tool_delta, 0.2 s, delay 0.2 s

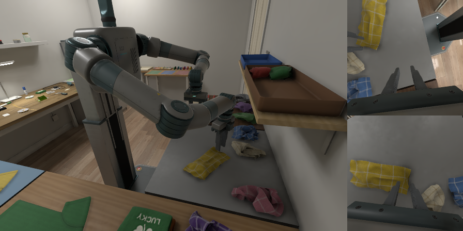R 218 559 700, -2 100 3, 75 -1 66, 36. L 107 486 890, 0 100 0, -91 0 42, 38. Camera 1377, -2 46 89, 100 5 0

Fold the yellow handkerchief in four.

R483446468494521524506 L520464508500499487500
